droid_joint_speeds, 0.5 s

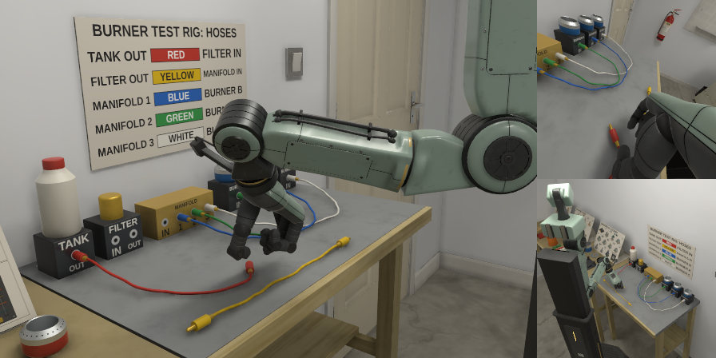R joints 1 -9 110 -30 -109 126, 397 -115 36, 27 -1 -96, -63 -76 -17, 21, tips 22 29 129, 22 84 131, 8 52 89, -13 49 79. Torso joints 838. Base. Camera 304 675 383, 8 -96 -25, -100 -8 -2

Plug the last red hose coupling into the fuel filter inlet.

[-0.08, 0.05, -0.14, -0.08, -0.06, 0.20, 0.82, 0.000, 0.000, 0.000, 0.000, 0.000, 0.000, 0.000, 0.000, 0.000, 0.000, 0.000, 0.000, 0.000, 0.000, 0.000, 0.000]
